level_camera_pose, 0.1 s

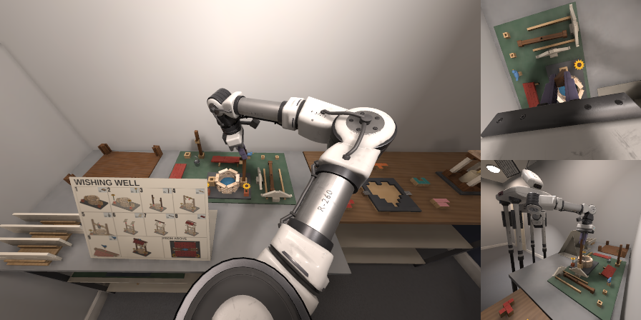R 15 425 469, 34 94 -2, -3 -1 -100, 14. Base. Camera 641, 0 70 72, 100 0 0
R504606367534594498497499400014 B500500500

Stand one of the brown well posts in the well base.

R504609367534594499497500400000
